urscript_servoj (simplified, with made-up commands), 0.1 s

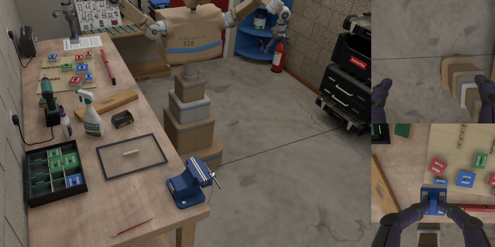R joints 13 142 -105 47 33 94 -67, -42 -741 1229, 0 0 -100, -100 3 0, 5, tips 0 -11 145, 0 11 146. L joints 141 20 -145 67 -83 55 -153, 439 357 1148, 0 0 -100, 0 -100 0, 126, tips 0 75 146, 0 -74 147. Torso joints 501. Base. Camera 1781 -829 1965, -71 32 -63, 39 92 2
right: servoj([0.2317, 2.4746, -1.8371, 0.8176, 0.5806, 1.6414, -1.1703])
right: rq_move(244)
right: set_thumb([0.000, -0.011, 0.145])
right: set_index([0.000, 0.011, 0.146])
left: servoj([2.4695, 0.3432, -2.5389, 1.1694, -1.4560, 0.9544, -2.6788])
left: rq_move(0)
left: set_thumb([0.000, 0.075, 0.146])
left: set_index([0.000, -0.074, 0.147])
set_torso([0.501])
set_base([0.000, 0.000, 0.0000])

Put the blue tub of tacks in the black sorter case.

right: servoj([0.2313, 2.4759, -1.8371, 0.8187, 0.5811, 1.6413, -1.1701])
right: rq_move(255)
right: set_thumb([0.000, 0.010, 0.134])
right: set_index([0.000, -0.019, 0.128])
set_base([0.044, -0.011, 0.0000])
